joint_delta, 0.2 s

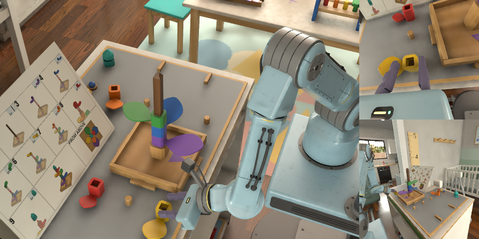R joints -62 38 8 124 -122 72 -42, 384 390 58, 88 0 -47, 0 -100 1, 43. Torso joints 465. Base. Camera 116 1039 1036, 25 -66 -71, -93 -37 1

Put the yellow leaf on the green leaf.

R505519495491484497514500
